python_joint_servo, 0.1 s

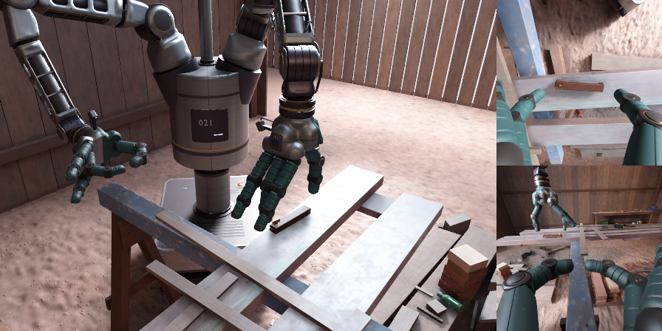R joints 53 54 8 121 91 66 -98, 644 -238 842, 74 66 -7, 66 -75 -3, 22, tips 0 -27 208, 37 164 207, 0 23 211, -37 164 207. L joints -12 56 -22 70 -3 54 -48, 840 204 833, 1 0 -100, -66 75 -1, 166, tips 0 98 232, 37 -164 207, 0 -96 235, -37 -164 207. Torso joints 21. Camera 1734 4 1393, -89 9 -45, 10 100 0
right.servo_j([0.920, 0.936, 0.147, 2.106, 1.588, 1.152, -1.711])
right.gripper.move(0.022)
right.move_thumb(0.000, -0.027, 0.208)
right.move_index(0.037, 0.164, 0.207)
right.move_middle(0.000, 0.023, 0.211)
right.move_ring(-0.037, 0.164, 0.207)
left.servo_j([-0.203, 0.986, -0.376, 1.230, -0.045, 0.940, -0.839])
left.gripper.move(0.166)
left.move_thumb(0.000, 0.098, 0.232)
left.move_index(0.037, -0.164, 0.207)
left.move_middle(0.000, -0.096, 0.235)
left.move_ring(-0.037, -0.164, 0.207)
torso.move(0.021)

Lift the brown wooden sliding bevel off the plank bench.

right.move_index(0.037, 0.164, 0.206)
right.move_middle(0.000, 0.024, 0.211)
right.move_ring(-0.037, 0.164, 0.206)
left.servo_j([-0.200, 0.992, -0.374, 1.229, -0.046, 0.936, -0.843])
left.move_index(0.037, -0.163, 0.207)
